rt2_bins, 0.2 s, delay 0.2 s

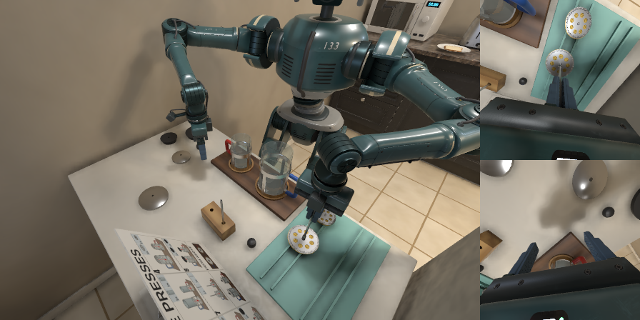R 430 -230 911, 0 0 -100, -68 -73 0, 90. L 508 209 946, 0 0 -100, 6 100 0, 5. Base. Camera 862 226 1424, -61 -40 -68, -55 83 0

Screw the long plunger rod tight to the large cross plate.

0 128 128 128 128 128 128 47 128 127 131 128 128 199 208 128 128 128
